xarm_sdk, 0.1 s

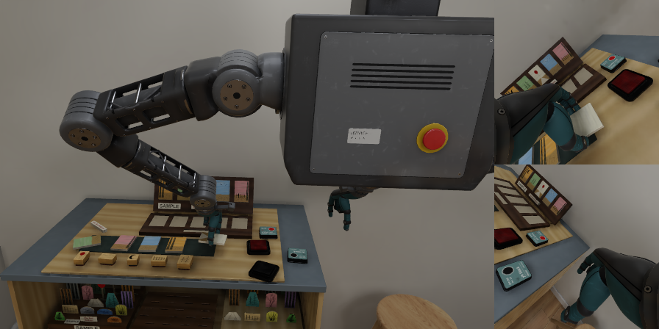R 393 -60 123, -1 0 -100, 94 34 -1, 53, tips 15 0 124, 15 93 125, 6 44 74, -10 40 66. L 351 343 69, -2 5 -100, -100 7 3, 52, tips 15 -14 124, 23 -81 126, 6 -81 125, -10 -43 56. Base. Camera -620 209 652, 95 3 -33, 4 -100 2
right.set_servo_cartesian([393.4, -60.4, 122.7, -179.4, -0.4, 109.6])
right.set_gripper_position(471)
right.move_thumb(15.2, 0.2, 124.5)
right.move_index(15.2, 93.3, 125.3)
right.move_middle(6.3, 43.6, 74.5)
right.move_ring(-10.0, 40.5, 66.4)
left.set_servo_cartesian([350.9, 342.5, 68.7, 178.5, 2.8, -94.1])
left.set_gripper_position(460)
left.move_thumb(15.2, -13.7, 124.2)
left.move_index(23.3, -80.7, 125.6)
left.move_middle(6.1, -80.8, 125.3)
left.move_ring(-10.4, -42.6, 56.1)
base.move(0.0, 0.0, 0.0)

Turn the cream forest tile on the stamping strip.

right.set_servo_cartesian([393.7, -60.1, 122.7, -179.4, -0.4, 109.6])
right.set_gripper_position(472)
right.move_thumb(15.1, -0.1, 124.5)
right.move_middle(6.3, 44.4, 74.3)
right.move_ring(-10.0, 40.6, 66.4)
left.set_servo_cartesian([353.2, 345.1, 68.7, 178.9, 2.3, -84.1])
left.set_gripper_position(331)
left.move_thumb(15.0, -22.5, 123.3)
left.move_index(23.7, -76.8, 125.4)
left.move_middle(6.0, -76.9, 124.3)
left.move_ring(-10.4, -42.7, 56.0)
base.move(-0.1, 0.0, 0.0)
